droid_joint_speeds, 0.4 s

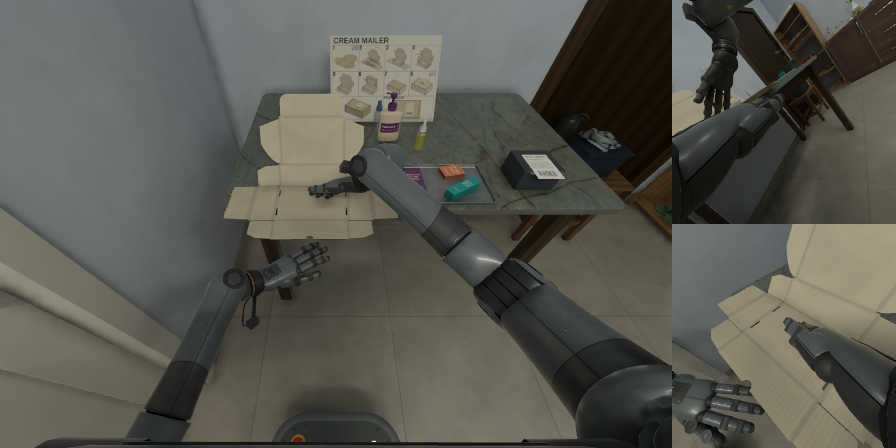R joints 45 19 -36 74 63 -71 27, 614 26 790, -46 38 -80, 86 43 -29, 28, tips 58 103 74, 33 143 97, 6 153 101, -22 145 95. L joints -7 13 -11 100 69 -49 -66, 496 93 650, 28 -41 -87, -50 71 -50, 28, tips 57 -103 74, 33 -142 96, 6 -153 101, -22 -144 97. Torso joints 583. Base. Head 0 50. Camera 124 0 1334, 65 0 -76, 0 -100 0

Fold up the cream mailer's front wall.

[0.01, -0.02, -0.01, -0.09, 0.01, 0.04, -0.05, 0.71, 0.000, 0.000, 0.000, 0.000, 0.000, 0.000, 0.000, 0.000, 0.000, 0.000, -0.003, 0.004, 0.01, 0.00, 0.00, -0.02, 0.00, 0.00, 0.00, 0.71, 0.000, 0.000, 0.000, 0.000, 0.000, 0.000, 0.000, 0.000, 0.000, 0.000, 0.000, 0.000, 0.000, 0.000, 0.000, 0.000, 0.00, 0.00]
